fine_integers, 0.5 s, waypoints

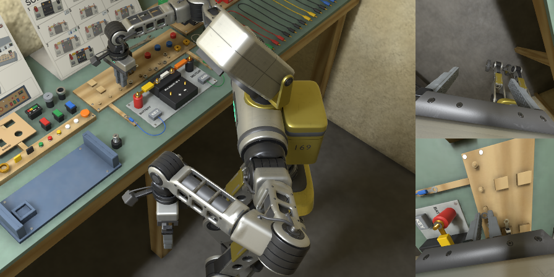R 452 -377 911, 0 0 -100, 71 -71 0, 15. L 293 312 1115, 0 0 -100, 0 -100 0, 110. Base. Camera 278 1031 2279, -6 -64 -76, -100 5 4
45240,-37690,91092,-29003,-12049,-25,1480,29309,31199,111486,31411,9,-7,11000,0,0,0

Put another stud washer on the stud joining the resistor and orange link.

33189,-40556,95323,-29001,-12023,-19,0,29262,31183,111509,31413,10,3,11000,-4,1,-1
